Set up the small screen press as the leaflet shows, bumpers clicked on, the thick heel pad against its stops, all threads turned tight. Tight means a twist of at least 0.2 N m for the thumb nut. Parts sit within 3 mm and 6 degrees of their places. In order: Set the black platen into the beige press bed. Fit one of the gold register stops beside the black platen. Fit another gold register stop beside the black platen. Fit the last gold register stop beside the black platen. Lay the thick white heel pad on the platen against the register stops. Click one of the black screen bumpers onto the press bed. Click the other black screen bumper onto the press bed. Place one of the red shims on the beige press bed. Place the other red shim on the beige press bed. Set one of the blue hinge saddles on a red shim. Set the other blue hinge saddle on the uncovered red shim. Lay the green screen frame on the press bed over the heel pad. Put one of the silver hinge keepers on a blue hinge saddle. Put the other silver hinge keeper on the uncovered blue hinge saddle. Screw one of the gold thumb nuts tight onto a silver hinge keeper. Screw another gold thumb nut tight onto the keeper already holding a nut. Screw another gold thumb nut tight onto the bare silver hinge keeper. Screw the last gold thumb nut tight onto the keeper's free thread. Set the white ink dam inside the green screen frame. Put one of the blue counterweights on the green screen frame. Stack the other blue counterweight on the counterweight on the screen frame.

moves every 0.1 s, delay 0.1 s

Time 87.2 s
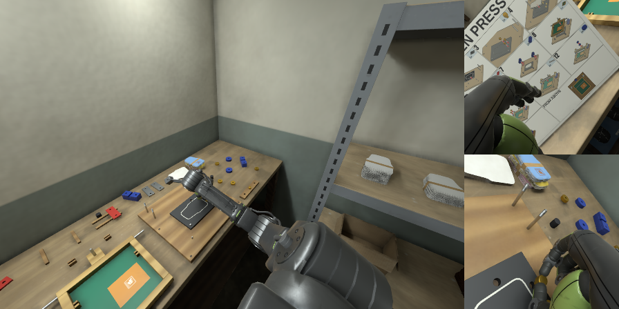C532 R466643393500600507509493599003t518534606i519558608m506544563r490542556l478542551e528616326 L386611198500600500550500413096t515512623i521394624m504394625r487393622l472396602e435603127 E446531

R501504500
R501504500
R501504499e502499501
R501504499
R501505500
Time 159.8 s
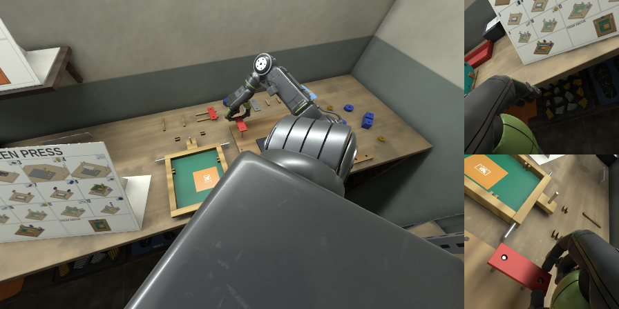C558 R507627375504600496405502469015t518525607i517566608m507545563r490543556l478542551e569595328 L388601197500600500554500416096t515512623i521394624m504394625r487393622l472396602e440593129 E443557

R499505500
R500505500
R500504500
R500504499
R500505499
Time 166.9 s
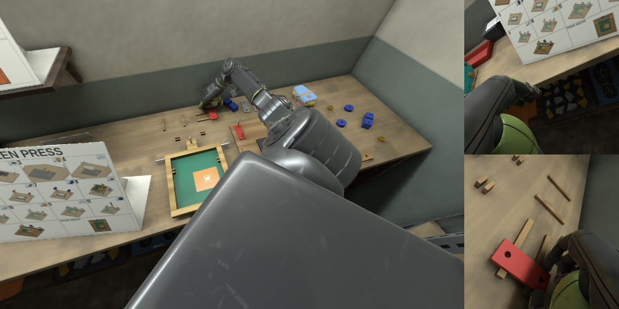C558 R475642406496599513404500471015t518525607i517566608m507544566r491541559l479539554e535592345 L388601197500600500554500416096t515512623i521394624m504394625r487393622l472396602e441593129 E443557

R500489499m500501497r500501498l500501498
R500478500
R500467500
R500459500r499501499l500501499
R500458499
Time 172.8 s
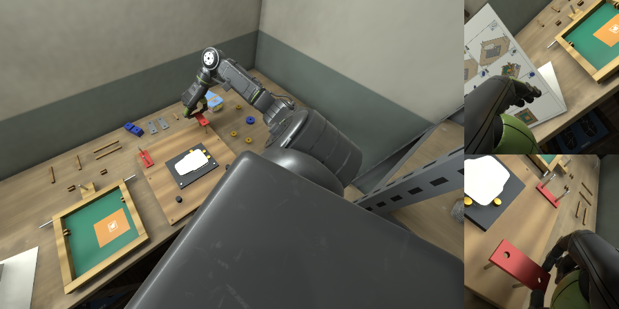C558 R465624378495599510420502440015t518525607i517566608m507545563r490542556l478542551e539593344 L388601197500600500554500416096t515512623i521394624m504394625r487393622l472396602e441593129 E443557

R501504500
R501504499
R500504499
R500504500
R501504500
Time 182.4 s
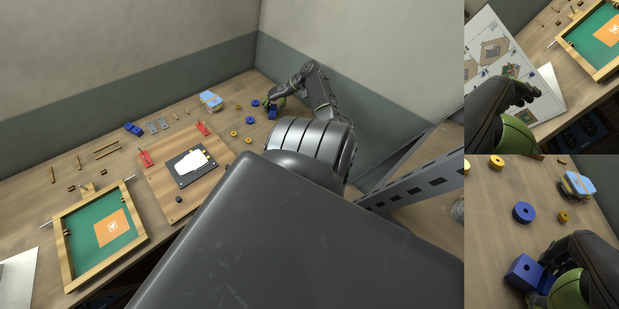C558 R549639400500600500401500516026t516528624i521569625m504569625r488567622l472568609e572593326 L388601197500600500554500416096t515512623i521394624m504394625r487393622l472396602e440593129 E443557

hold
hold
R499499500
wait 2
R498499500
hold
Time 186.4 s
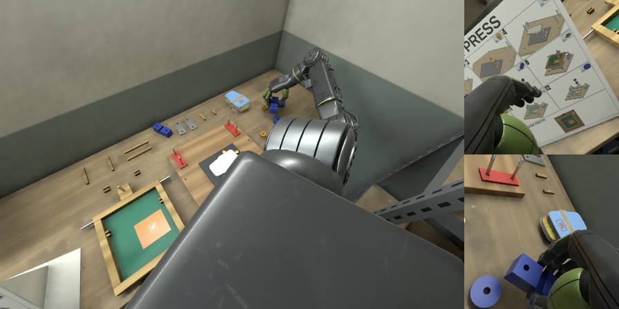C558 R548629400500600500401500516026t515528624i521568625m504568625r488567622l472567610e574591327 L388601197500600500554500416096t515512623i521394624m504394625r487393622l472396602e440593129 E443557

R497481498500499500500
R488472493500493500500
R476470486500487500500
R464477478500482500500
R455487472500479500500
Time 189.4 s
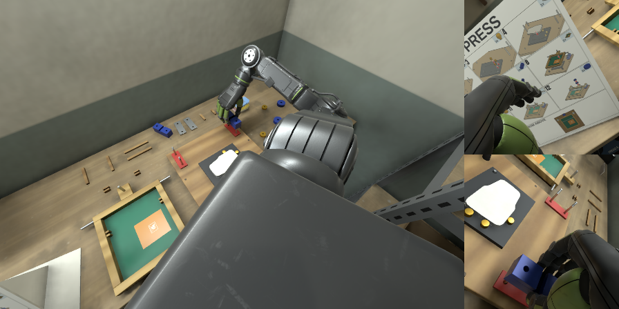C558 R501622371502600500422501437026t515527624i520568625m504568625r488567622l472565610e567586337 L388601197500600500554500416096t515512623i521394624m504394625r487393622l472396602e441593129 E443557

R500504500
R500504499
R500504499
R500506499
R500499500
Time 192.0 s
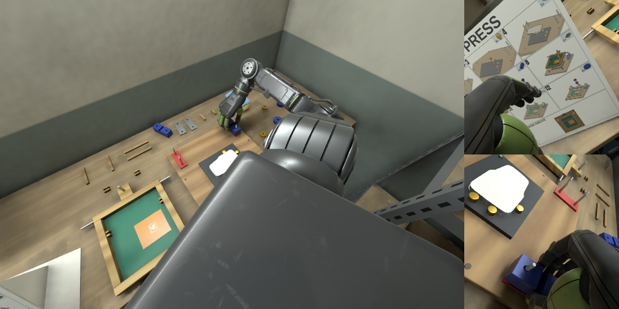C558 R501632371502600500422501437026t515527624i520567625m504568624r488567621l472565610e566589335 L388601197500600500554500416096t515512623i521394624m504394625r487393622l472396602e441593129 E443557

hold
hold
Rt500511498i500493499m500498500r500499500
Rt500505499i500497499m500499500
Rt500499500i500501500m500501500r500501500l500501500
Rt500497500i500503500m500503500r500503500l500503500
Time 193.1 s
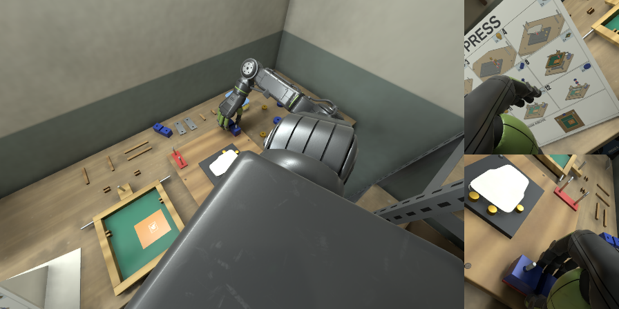C558 R501632372502600500422501437033t515523624i520571625m504571625r488571622l472570610e566589335 L388601197500600500554500416096t515512623i521394624m504394625r487393622l472396602e441593129 E443557

R498469499i501503500m500503500
R495458499t500498500i501502500m500502500r500502500l500501500
R480463499502497502500l500501500
R461477499504494504500i500501500
R448494498506492506500
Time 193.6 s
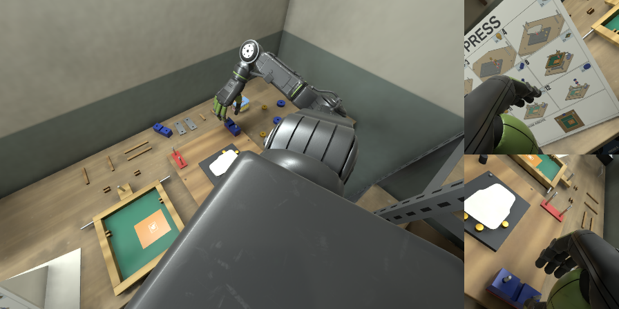C558 R498617371500600501423501436043t515518624i521576625m504575625r488577622l472579609e565584339 L388601197500600500554500416096t515512623i521394624m504394625r487393622l472396602e440593129 E443557

R444505498506491506500
R443511498506491507500
R442512498506491507500
R442513498506492507500
R443512498506492508500
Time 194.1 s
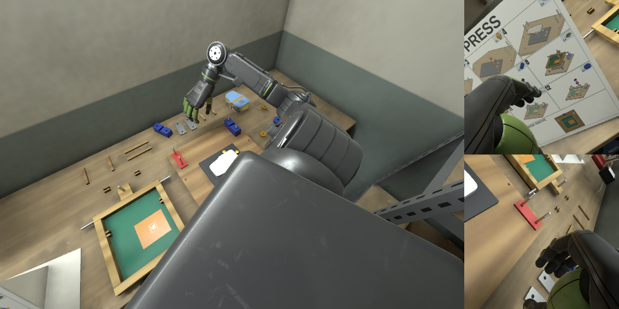C558 R468618371489599511434501425043t515518624i521576625m504576625r488577622l472579609e546588346 L388601197500600500554500416096t515512623i521394624m504394625r487393622l472396602e441593129 E443557

R443512498506491508500
R444512498505491508500
R447512498505492507500
R452513498505493507500
R466515499503494506500
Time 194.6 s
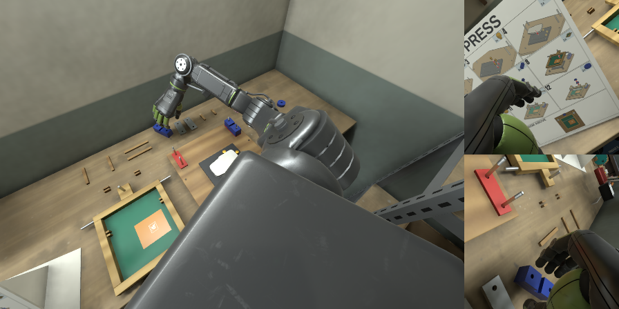C558 R438625370475595517447501416043t515518624i521576625m504576625r488577622l472579609e521592345 L388601197500600500554500416096t515512623i521394624m504394625r487393622l472396602e441593129 E443557

R482516499502496504500
R494511500
hold
hold
hold
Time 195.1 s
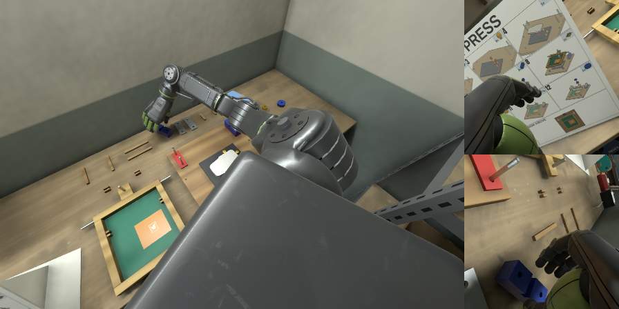C558 R427632370468593518452501412043t515518624i521576625m504576625r488577622l472579609e512593343 L388601197500600500554500416096t515512623i521394624m504394625r487393622l472396602e441594129 E443557

hold
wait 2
R503499500
hold
hold
R500498499
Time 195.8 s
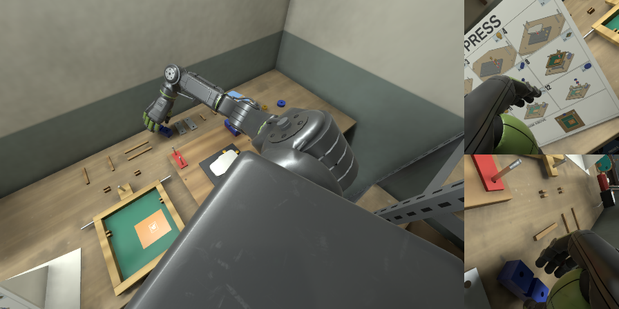C558 R428632370468593519452501412043t515518624i521576625m504576625r488577622l472579609e513594343 L388601197500600500554500416096t515512623i521394624m504394625r487393622l472396602e441593129 E443557

hold
R500501499
R501508500500500501500
R500513500
R500515500
R500513500
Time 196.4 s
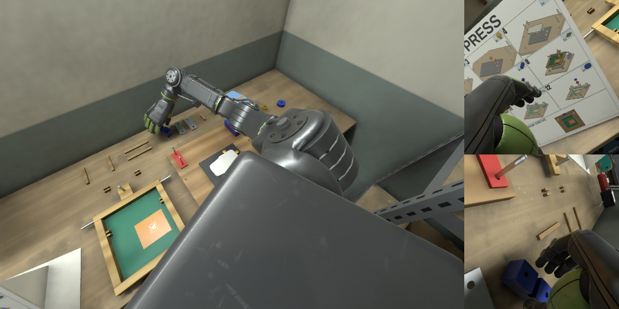C558 R428635370467593518452500412043t515518624i521576625m504576625r488577622l472579609e512594342 L388601197500600500554500416096t515512623i521394624m504394625r487393622l472396602e441593129 E443557

R501507500
R501501499500500501500
Rt500503500i500497500m500497500r500496500l500496500
R501499500t500508500i500491500m500492500r500491500l500491500
Rt501505500i500498500m501500500r500494500l500495500
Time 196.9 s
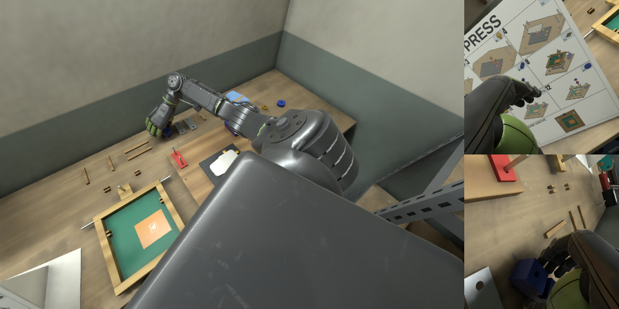C558 R427639370467592518452500412042t515518624i521576625m504575625r488576622l472578609e512596341 L388601197500600500554500416096t515512623i521394624m504394625r487393622l472396602e441593129 E443557

Rt500501500i500498500m500499500l500498500
Rt500503500i500495500m500496500r500495500l500495500
Ri500495500m500496500
Rt500504500i500495500m500496500
Rt501500500i500499500r500499500l500497500
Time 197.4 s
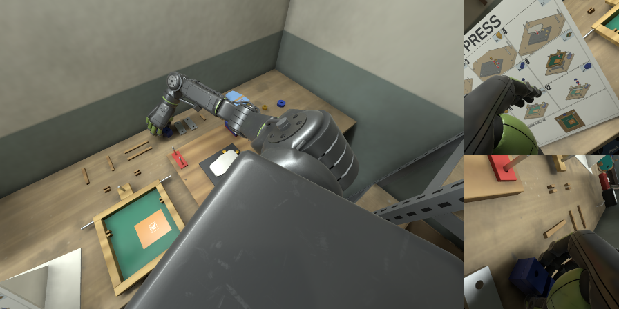C558 R427638370467592518452500412029t515524624i521568626m504569625r487567622l472568609e512595341 L388601197500600500554500416096t515512623i521394624m504394625r487393622l472396602e441593129 E443557

Rt500505499i500497499r500498499l500497500
Rt501511497i500494498
Rt501515496i500492498m500498499r500497499
Rr500498499
Rt500513497i499491498m500497499
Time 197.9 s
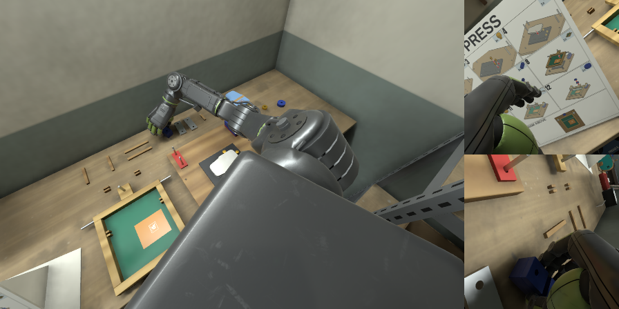C558 R427639370467592518452500412026t516526624i521567625m504567625r487566622l472565609e512595341 L388601197500600500554500416096t515512623i521394624m504394625r487393622l472396602e441593129 E443557

hold
hold
R501490500
R501479500
R500463500
R502453498500501500500
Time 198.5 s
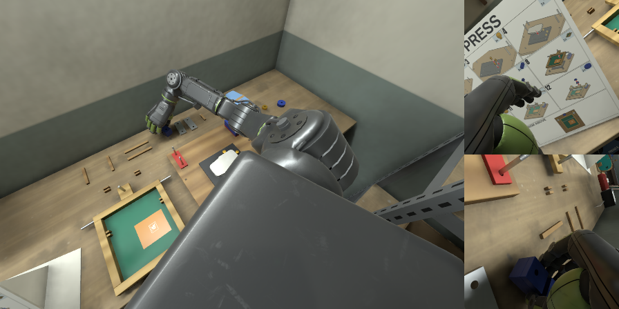C558 R427635370467592518452500412026t516526624i521567625m504567625r487566621l472564609e512595342 L388601197500600500554500416096t515512623i521394624m504394625r487393622l472396602e441593129 E443557

R508450488500504500500
R516457476500508500500
R524473462500511500500
R530489453500513500500
R532498449500514500500
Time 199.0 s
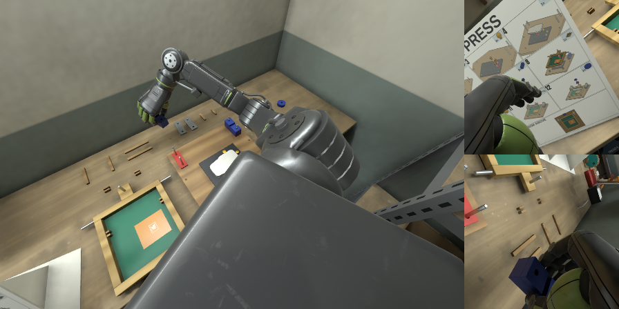C558 R433614361469592523443501418026t516526624i521567625m504567625r487566621l472564609e523594344 L388601197500600500554500416096t515512623i521394624m504394625r487393622l472396602e441594129 E443557

R532499449499515500500e543513485
R530499451499514500500t499513497r501499500e536511484
R527501457499512500500e531509484
R519506470500509500500
R510511483500506500500
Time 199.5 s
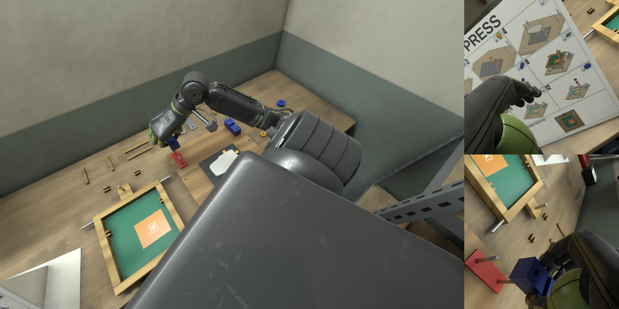C558 R449614336476592530424500435026t515526624i521567625m504567625r488566622l472564609e545600337 L388601198500600500554500416096t515512623i521394624m504394625r487393622l472396602e441593129 E443557

R504508493
hold
R500499501499500499500
hold
R500499500500500500500
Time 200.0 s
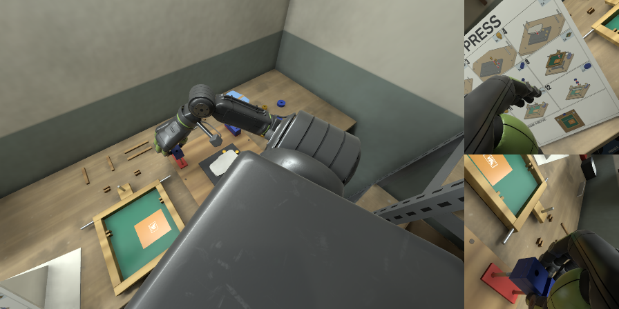C558 R452617332478593531420500440026t515526624i521567625m504567625r488567622l472564609e549602334 L388601198500600500554500416096t515512623i521394624m504394625r487393622l472396602e441593129 E443557

hold
hold
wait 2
R500500500
hold
hold
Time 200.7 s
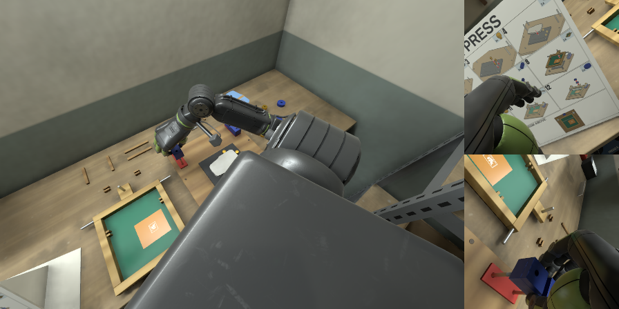C558 R452617332478593530420501440026t515526624i521567625m504567625r488567622l472564609e548602334 L388601198500600500554500416096t515512623i521394624m504394625r487393622l472396602e441593129 E443557

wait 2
R500501500500499500500
R500502500
R500502500500499501500
R500502500
R501504500
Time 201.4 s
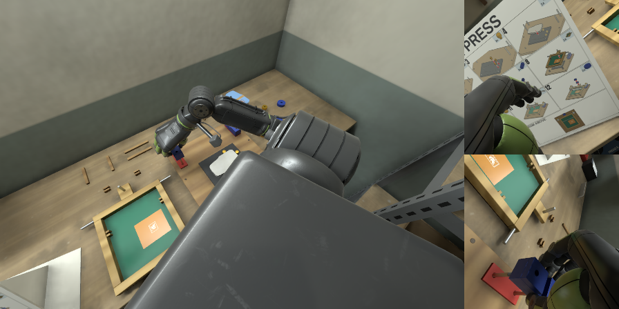C558 R452619332477592530421500439026t515526624i521567625m504567625r488567622l472564609e549602333 L388601198500600500554500416096t515512623i521394624m504394625r487393622l472396602e441593129 E443557

R501504500
R500504500
R500504500
R501504500
R501504500
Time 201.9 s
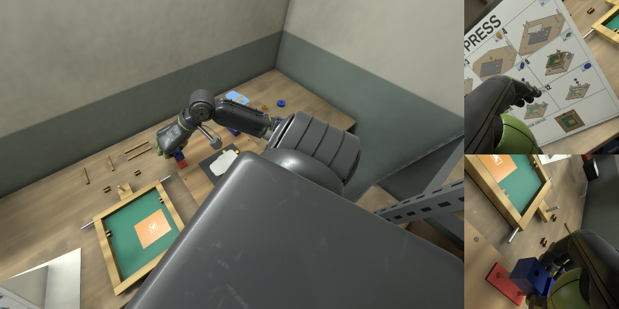C558 R452621332476592530421500439026t515526624i521567625m504567625r488567622l472564609e550603332 L388601198500600500554500416096t515512623i521394624m504394625r487393622l472396602e441593129 E443557

R500504500
R500505500
R501504500
R501504500
R500504500
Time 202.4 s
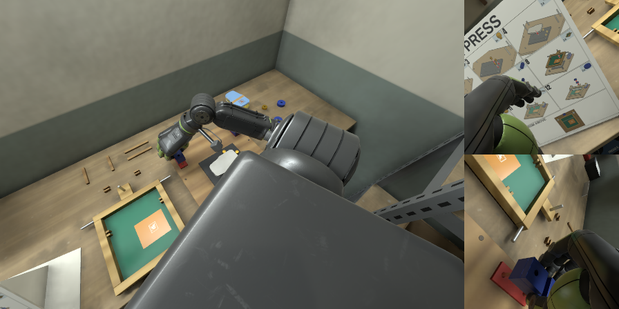C558 R452624332476592530421500439026t515526624i521567625m504567625r488567622l472564609e550603331 L388601198500600500554500416096t515512623i521394624m504394625r487393622l472396602e441593129 E443557

R500505500
R500505500
R500504500
R501504500
R501504500
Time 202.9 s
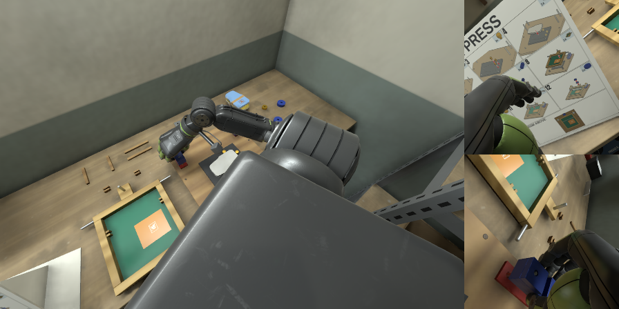C558 R452627332476592530421500439026t515526624i520567625m504567625r488567622l472564609e551604330 L388601198500600500554500416096t515512623i521394624m504394625r487393622l472396602e441593129 E443557

R501504500
R500504500
R500504500
R500504500
R501504500
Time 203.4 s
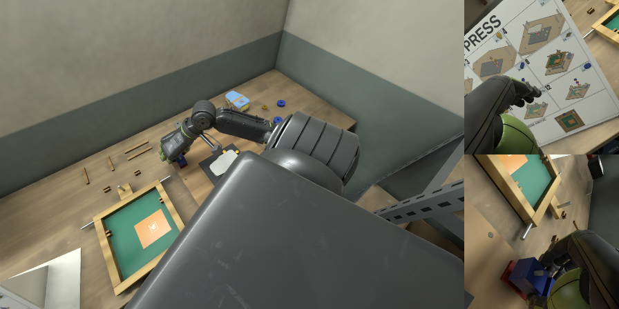C558 R452630332477592530421500439026t514526624i520567625m504567625r488567622l472564609e552605329 L388601198500600500554500416096t515512623i521394624m504394625r487393622l472396602e441593129 E443557

R501504500
R501504500
R500503500
Rt501513497i501492498r499499500
hold
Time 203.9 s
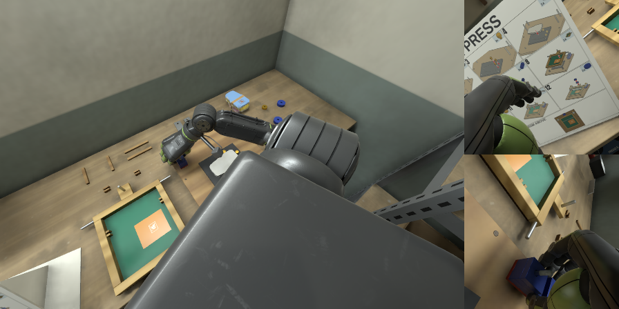C558 R452632332477592530421500438026t514526624i521566625m504567625r488567622l472564609e552605328 L388601198500600500554500416096t515512623i521394624m504394625r487393622l472396602e441593129 E443557

hold
R501499501t500507499i499496499m500499500
Rt499500500i499500500m500499500r501500500
Rt500498500i499502500m500502500r501502500l500502500
R500499500t500498500i500502500m500503500r501503500l500503500
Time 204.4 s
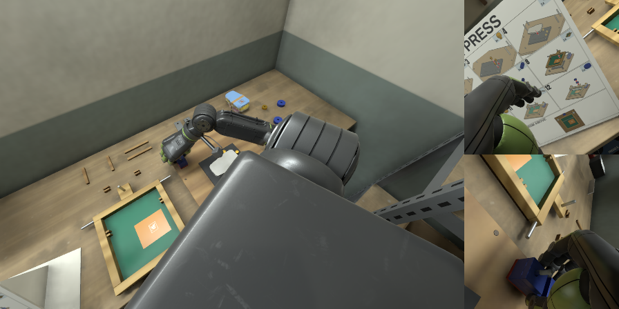C558 R452632332476592530421500439028t515525624i521567626m504568625r487567622l472565609e552605328 L388601198500600500554500416096t515512623i521394624m504394625r487393622l472396602e441593129 E443557

Ri500502500r500502500
Rm500501500
R501494500t500495500i500506500m500505500r500507500l500511500
R501485500
R498472497e489497508
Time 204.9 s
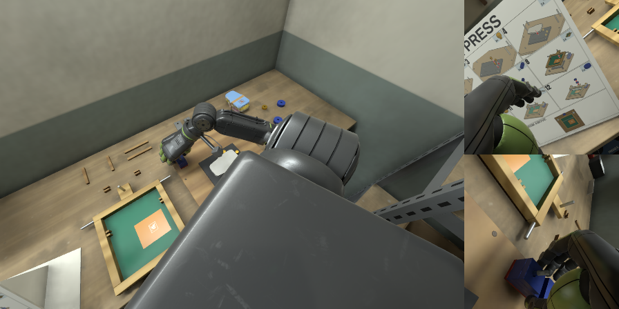C558 R452631332476592530421500439036t515521624i521573626m504573625r488573622l472573609e552605329 L388601198500600500554500416096t515512623i521394624m504394625r487393622l472396602e441593129 E443557

R494460491499499498500r500501499e478496513
R487463477498500496500t501502500i500498500m500498500r500497499l501497500e463500513
R477481461498501493500e449509504
R471497449497501492500i500498500e440516493
R468503445496501492500t500501500e438516485
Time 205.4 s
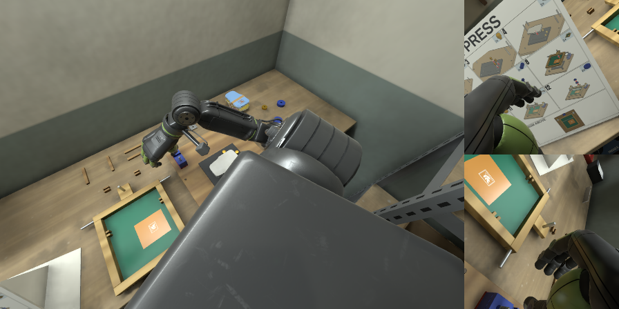C558 R444617319483595528421504439037t515521624i521573626m504573625r488574621l473575609e537606333 L388601197500600500554500416096t515512623i521394624m504394625r487393622l472396602e441594129 E443557

R469506445496501492500e440514479
R470506446496501492500e443510474
R470506446496501492500e447507470
R470506445496501492500e449502469
R470506446496501492500e452491480
